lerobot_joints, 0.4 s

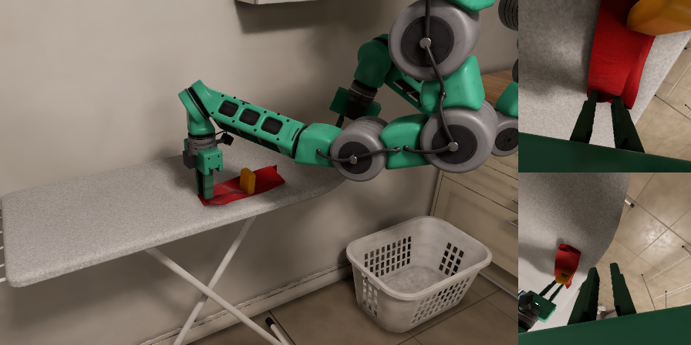R joints -49 -24 37 113 130 135 56, 276 79 994, 22 26 -94, -81 -49 -33, 20. L joints 16 -24 78 45 42 -123 106, 450 361 894, 0 0 -100, -98 19 0, 24. Torso joints 343. Base. Camera -310 908 1453, 64 -61 -47, -69 -72 0
{"right_j1.pos": -48.5, "right_j2.pos": -23.6, "right_j3.pos": 37.2, "right_j4.pos": 112.7, "right_j5.pos": 130.0, "right_j6.pos": 135.0, "right_j7.pos": 55.9, "right_grip.pos": 19, "left_j1.pos": 15.6, "left_j2.pos": -23.7, "left_j3.pos": 78.2, "left_j4.pos": 44.7, "left_j5.pos": 42.5, "left_j6.pos": -122.7, "left_j7.pos": 105.9, "left_grip.pos": 23, "t1.pos": 342.8, "forward.pos": 0.0, "left.pos": 0.0, "turn_left.pos": 0.0}

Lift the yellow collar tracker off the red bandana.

{"right_j1.pos": -48.6, "right_j2.pos": -23.6, "right_j3.pos": 37.2, "right_j4.pos": 112.7, "right_j5.pos": 130.0, "right_j6.pos": 134.9, "right_j7.pos": 55.9, "right_grip.pos": 19, "left_j1.pos": 15.7, "left_j2.pos": -23.7, "left_j3.pos": 76.9, "left_j4.pos": 44.8, "left_j5.pos": 41.4, "left_j6.pos": -120.9, "left_j7.pos": 104.8, "left_grip.pos": 23, "t1.pos": 342.8, "forward.pos": -0.1, "left.pos": -0.1, "turn_left.pos": 0.0}
